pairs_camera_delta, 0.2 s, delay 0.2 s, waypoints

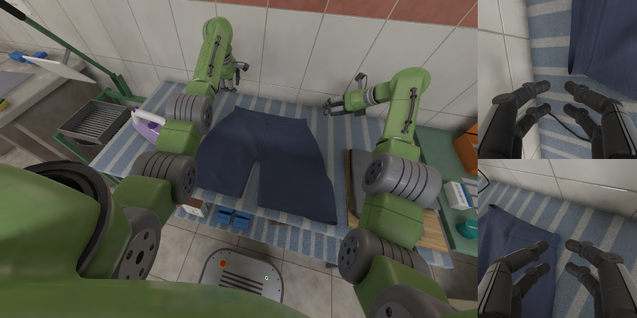R 368 -202 724, -38 0 92, 92 -6 38, 21, tips 18 -19 147, 18 19 147, -18 19 146, -18 -19 146. L -30 -330 801, 14 26 96, -30 93 -20, 18, tips 19 17 146, 18 -18 147, -18 -17 146, -18 17 147. Base. Camera 1439, 0 -55 -83

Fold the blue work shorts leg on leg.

R: position x=-1 y=-2 z=-2 rotation rx=+0.2 ry=+0.2 rz=+0.7 grip=-1 thumb thumb_x=+0 thumb_y=+0 thumb_z=+0 index index_x=+0 index_y=+1 index_z=+0 middle middle_x=+0 middle_y=+1 middle_z=+1 ring ring_x=+0 ring_y=-1 ring_z=+0 | L: position x=+0 y=-1 z=-2 grip=-1 thumb thumb_x=+0 thumb_y=+0 thumb_z=+0 index index_x=+0 index_y=+0 index_z=+0 middle middle_x=+0 middle_y=+0 middle_z=+0 ring ring_x=+0 ring_y=+0 ring_z=+0 | base forward=+0 left=+0 turn_left=+0.0
